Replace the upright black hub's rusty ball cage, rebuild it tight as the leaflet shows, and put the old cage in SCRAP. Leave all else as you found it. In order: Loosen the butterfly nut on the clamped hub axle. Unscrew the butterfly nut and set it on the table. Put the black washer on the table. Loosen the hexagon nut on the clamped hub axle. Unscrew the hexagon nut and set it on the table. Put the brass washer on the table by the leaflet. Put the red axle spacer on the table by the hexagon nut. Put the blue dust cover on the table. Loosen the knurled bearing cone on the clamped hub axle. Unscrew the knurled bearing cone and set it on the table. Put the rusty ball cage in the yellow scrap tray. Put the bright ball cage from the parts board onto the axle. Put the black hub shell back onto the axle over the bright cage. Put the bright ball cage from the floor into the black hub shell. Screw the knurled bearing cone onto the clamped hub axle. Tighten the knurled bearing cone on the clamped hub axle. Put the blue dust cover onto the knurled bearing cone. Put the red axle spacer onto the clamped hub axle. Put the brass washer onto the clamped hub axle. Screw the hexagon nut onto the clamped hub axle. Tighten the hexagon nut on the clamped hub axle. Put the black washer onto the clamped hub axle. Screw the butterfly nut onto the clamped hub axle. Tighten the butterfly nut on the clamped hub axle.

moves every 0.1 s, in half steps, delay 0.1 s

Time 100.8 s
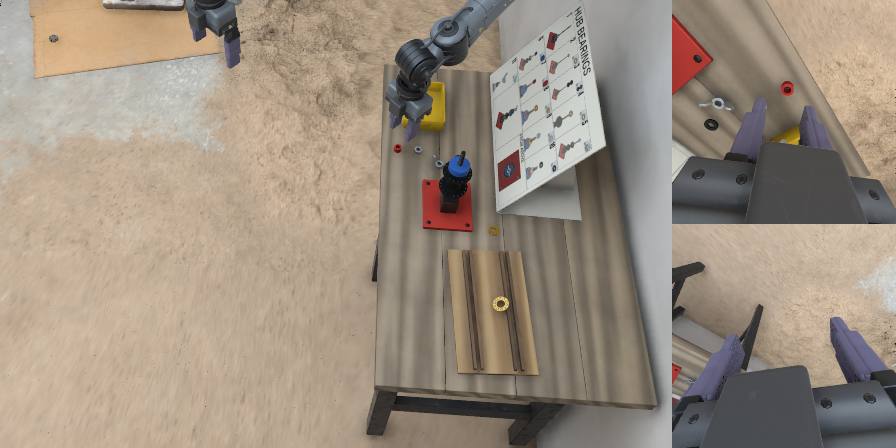C557 R450767521500600500428500570094e493713601 L553812512499600500435500576045e619727565

L522404463501518499500
L531412449500518500500
L540422438500518500500
L548440425499520499500
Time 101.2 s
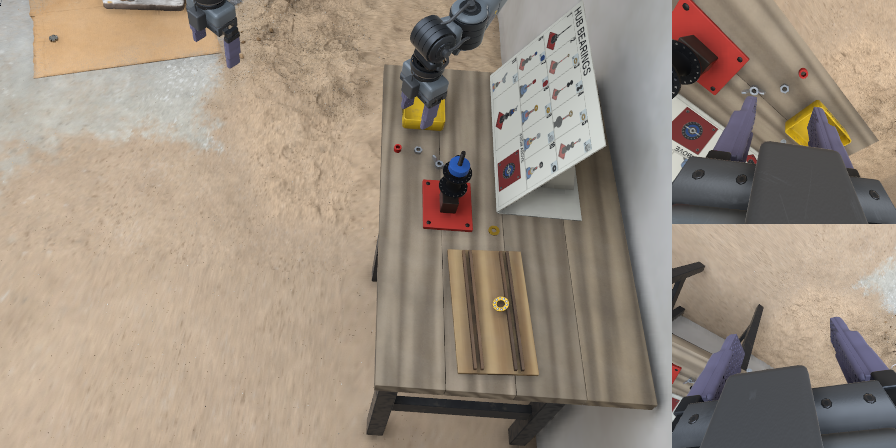C557 R450767521500600500428500570094e493713601 L558791503499600500445500583057e614727572

L552456418500520497500
L555472413501518499500
L555488413500516500500
L548504425500514500500
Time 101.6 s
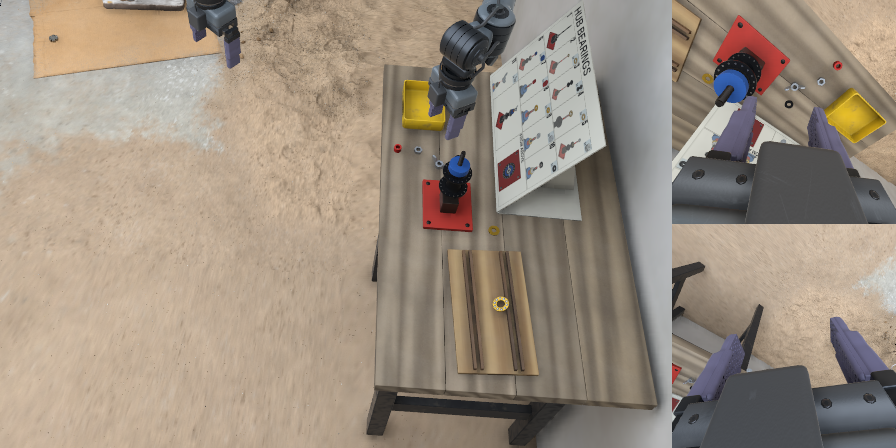C557 R450767521500600500428500570094e493713601 L569781486500600500457500591057e602728568

L539518442499512499500
L521540467499510499500
L507556490500508500500
L501558501500508500500
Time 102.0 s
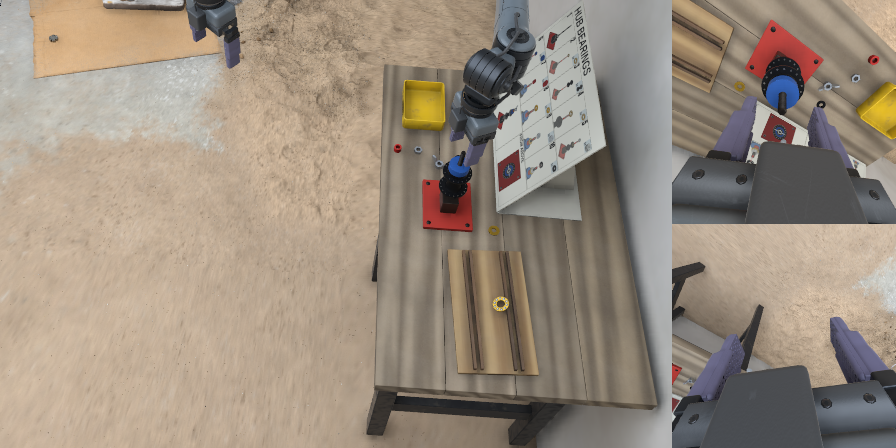C557 R450767521500600500428500570094e493713601 L578785473500600500466500594057e601729558

L501550501
L500536500499504501500
L499524501499502501500
L500512500
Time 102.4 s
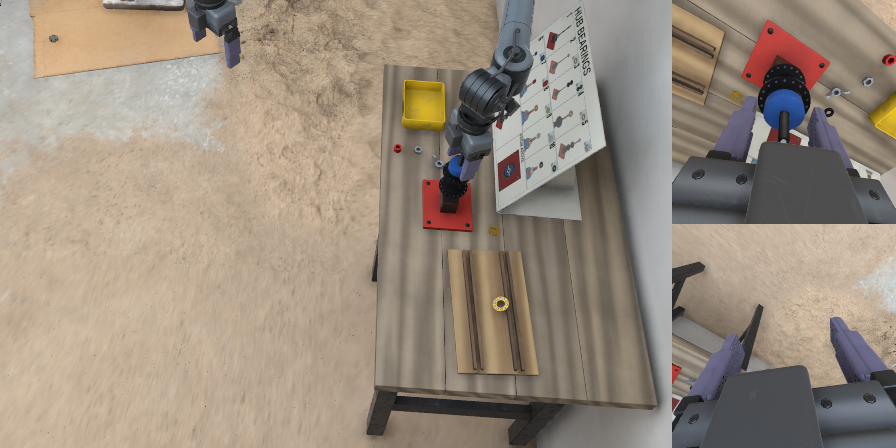C557 R450767521500600500428500570094e493713601 L578796474500600500471500596057e607729556

hold
hold
L499500501500500500460
L499500501500500500460
L500500500500500500460
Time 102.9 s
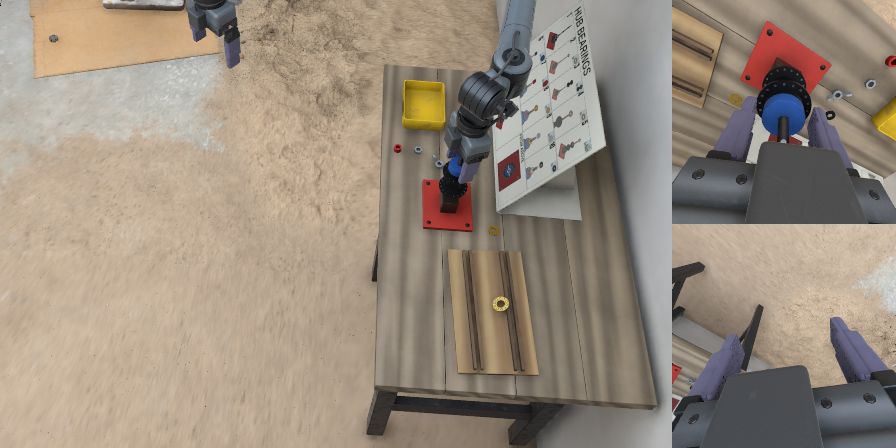C557 R450767521500600500428500570094e493713601 L578798474500600500471500596057e608729556

hold
hold
L500498500500500500460
L500498500500500500490
